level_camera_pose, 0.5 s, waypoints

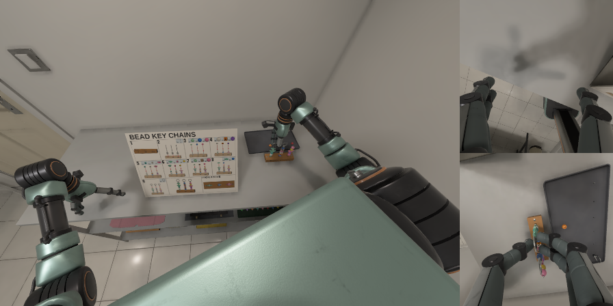R 214 560 454, 0 100 0, 6 0 100, 4, tips 0 -12 145, 12 8 145, -12 11 146. L -512 610 198, 0 100 0, 90 0 44, 126, tips 0 75 145, 12 -74 147, -12 -74 147. Base. Camera 1486, 0 81 58, 100 0 0
R553640363500600500506500600004t500500500i500500500m500500500 L372652300500600500590500544126t500500500i500500500m500500500 B500500500

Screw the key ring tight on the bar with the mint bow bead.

R553638363500600499498501600011t500497501i500505501m500503500
